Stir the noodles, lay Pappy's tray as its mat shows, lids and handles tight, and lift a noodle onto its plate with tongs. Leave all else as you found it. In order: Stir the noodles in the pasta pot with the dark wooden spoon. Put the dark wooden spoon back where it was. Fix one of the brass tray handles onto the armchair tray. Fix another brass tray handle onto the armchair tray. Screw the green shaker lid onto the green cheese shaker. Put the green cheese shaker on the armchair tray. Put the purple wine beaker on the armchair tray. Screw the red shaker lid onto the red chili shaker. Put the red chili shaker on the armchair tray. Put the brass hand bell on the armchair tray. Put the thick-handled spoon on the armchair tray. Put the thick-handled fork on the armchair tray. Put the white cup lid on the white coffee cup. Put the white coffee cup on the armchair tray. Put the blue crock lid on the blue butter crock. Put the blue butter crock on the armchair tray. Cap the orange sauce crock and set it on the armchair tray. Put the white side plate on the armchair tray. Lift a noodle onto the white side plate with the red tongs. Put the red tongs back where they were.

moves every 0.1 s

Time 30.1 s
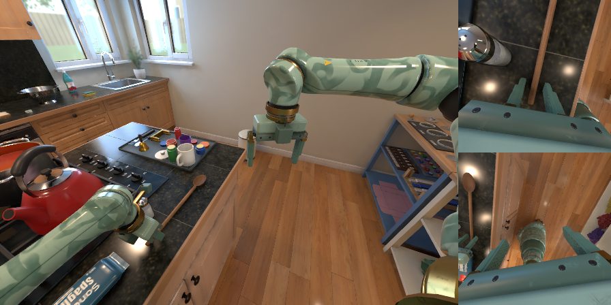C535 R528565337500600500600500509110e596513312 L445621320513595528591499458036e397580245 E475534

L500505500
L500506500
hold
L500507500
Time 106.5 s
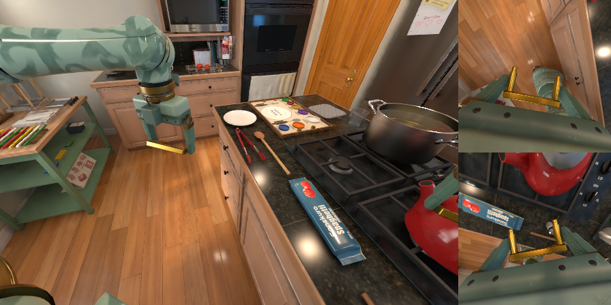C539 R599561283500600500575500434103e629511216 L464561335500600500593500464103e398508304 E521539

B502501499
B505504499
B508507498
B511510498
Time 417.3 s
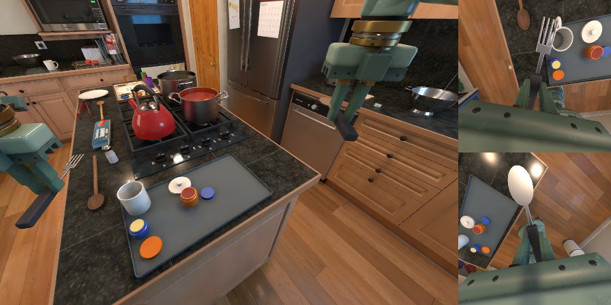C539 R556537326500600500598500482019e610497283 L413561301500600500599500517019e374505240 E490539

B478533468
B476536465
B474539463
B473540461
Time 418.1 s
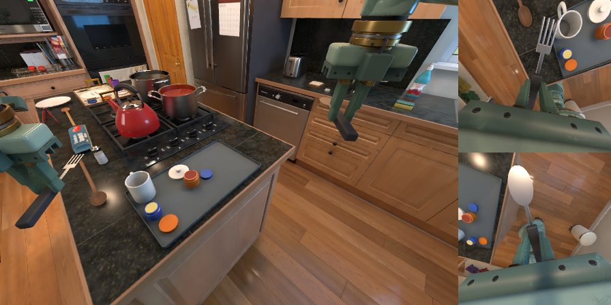C539 R556537326500600500598500482019e611497285 L413561301500600500599500517019e374505240 E490539

B471543459
B471542460
B473541461
B474539462
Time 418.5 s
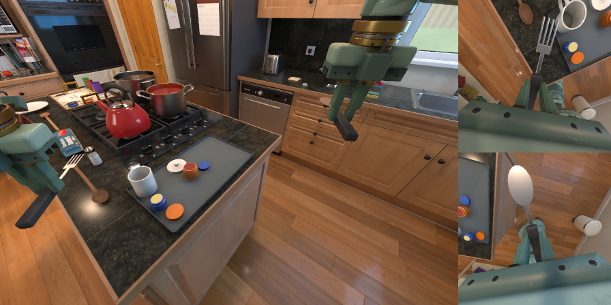C539 R556537326500600500598500482019e611497284 L413561301500600500599500517019e374505240 E490539

B475537464
B477534467
B479531471
B481527474
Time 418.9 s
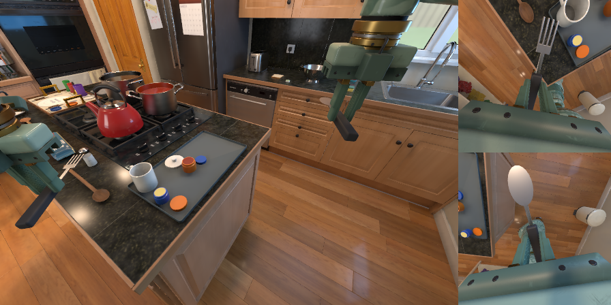C539 R556537326500600500598500482019e611497283 L413561301500600500599500517019e374505240 E490539

B484523477
B487519481
B489516485
B492511489
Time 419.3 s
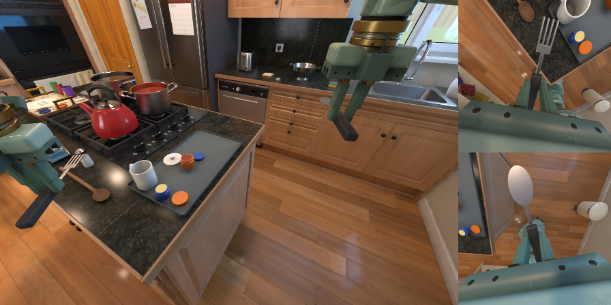C539 R556537326500600500598500482019e610497281 L413561301500600500599500517019e373505240 E490539

B495507493
hold
B498505496
B497510491
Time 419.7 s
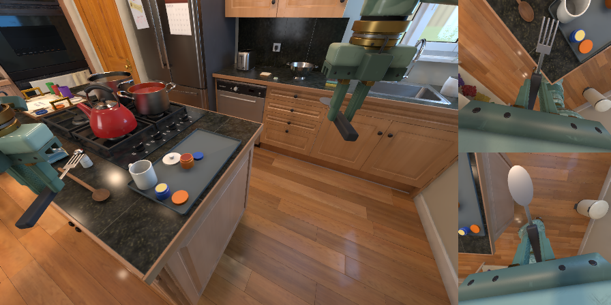C539 R556537326500600500598500482019e610497281 L413561301499600500599500517019e373505239 E490539

B494518484
B492524478
B490531473
B489536468
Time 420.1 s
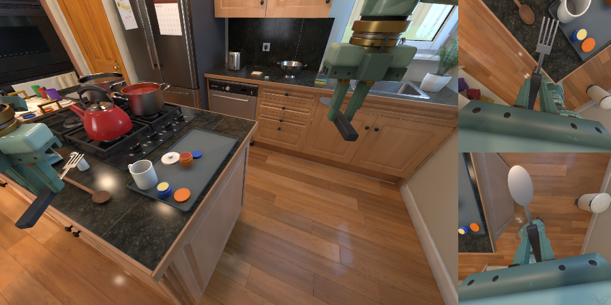C539 R556537326500600500598500482019e611497283 L413561301500600500599500517019e374505240 E490539

B488541464
B487544461
B486547459
B486548457
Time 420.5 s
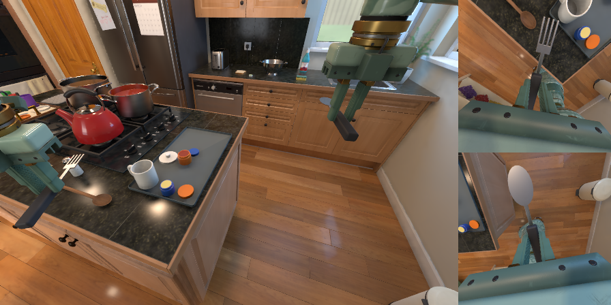C539 R556537326500600500598500482019e611497284 L413561301500600500599500517019e375505239 E490539

B485549456
B486547458
B486546460
B487544462
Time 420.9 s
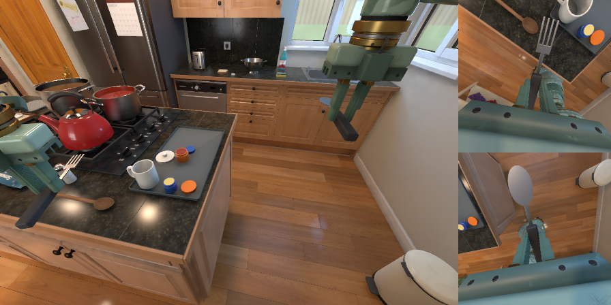C539 R556537326500600500598500482019e611497284 L413561301500600500599500517019e375505240 E490539

B488540465
B489535468
B491529473
B493523479
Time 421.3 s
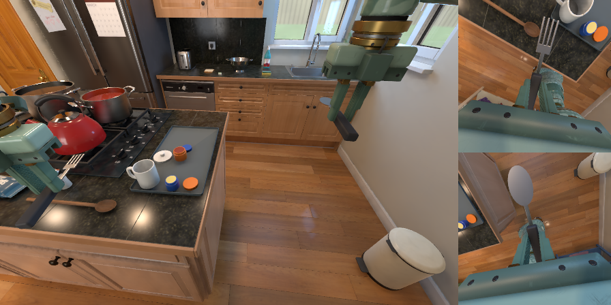C539 R556537326500600500598500482019e611497283 L413562301500600500599500517019e374505240 E490539

B495517486
B496510492
hold
hold
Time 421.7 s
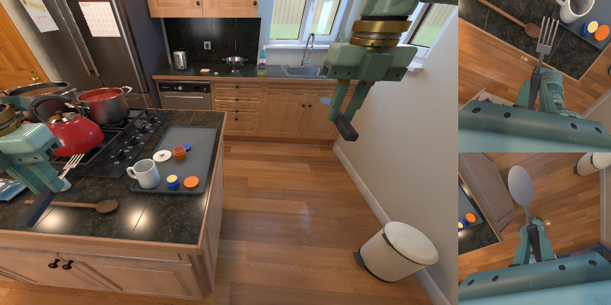C539 R556537326500600500598500482019e610497281 L413562301500600500599500517019e373505240 E490539

hold
hold
hold
hold
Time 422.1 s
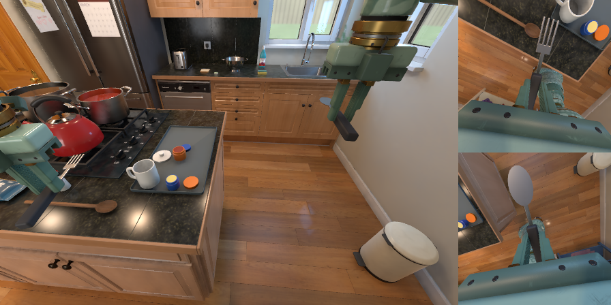C539 R556537326500600500598500482019e610497281 L413562301500600500599500517019e373505240 E490539

hold
hold
hold
hold
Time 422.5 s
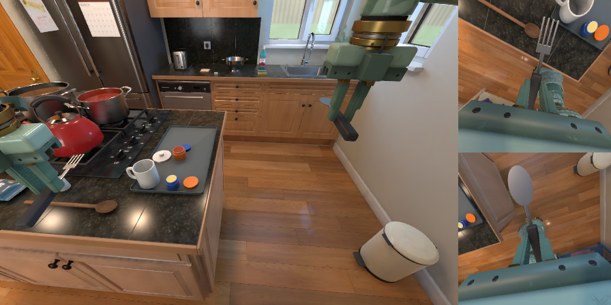C539 R556537326500600500598500482019e610497281 L413562301500600500599500517019e373505240 E490539

B500501500
B501505499
B502513497
B504521495
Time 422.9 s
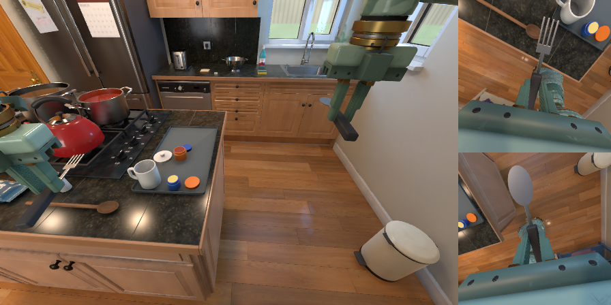C539 R556537326500600500598500482019e610497281 L413561301499600500599501517019e373505240 E490539

B505529493
B507535491
B508542489
B509547488
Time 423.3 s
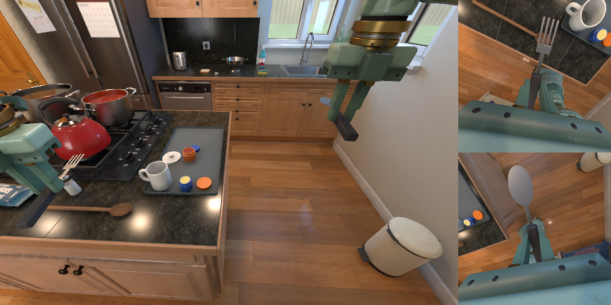C539 R556537326500600500598500482019e612497281 L413561301499600500599500517019e375505239 E490539

B510552487
B511557486
B511561485
B512564484
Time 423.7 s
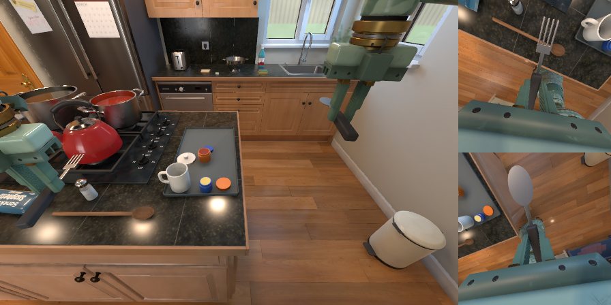C539 R556537326500600500598500482019e613497282 L413561301500600500599500517019e376505239 E490539

B513565484
B513566484
B512565484
B512564484
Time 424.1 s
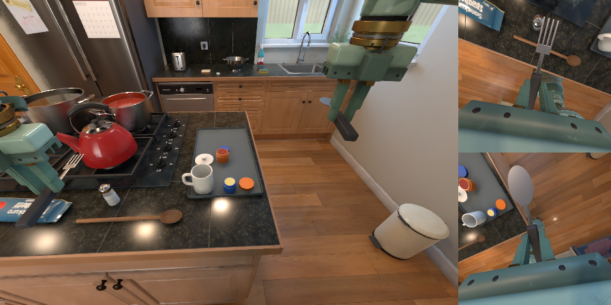C539 R556537326500600500598500482019e613497281 L413562301500600500599500517019e376505239 E490539

B512562485
B511560485
B510556486
B510551488
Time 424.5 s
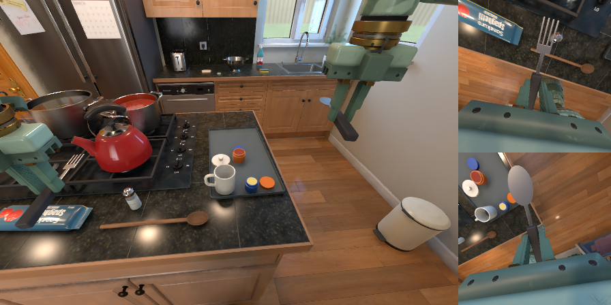C539 R556537326500600500598500482019e613497281 L413562301500600500599500517019e376505240 E490539

B509545489
B507539490
B506532492
B505526494
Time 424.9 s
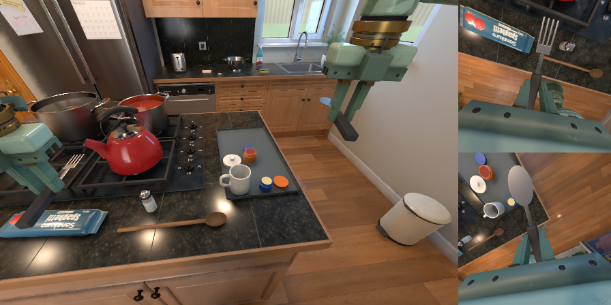C539 R556537326500600500598500482019e610497281 L413562301500600500599500517019e373505240 E490539

B503518496
B502510497
B501505500
B502507503
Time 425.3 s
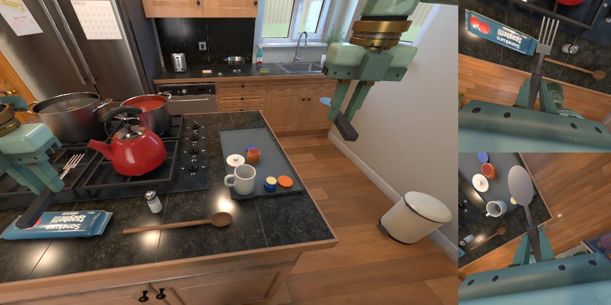C539 R556537326500600500598500482019e610497281 L413561301500600500599500517019e373505240 E490539

B503514508
B506523512
B508532516
B509540519
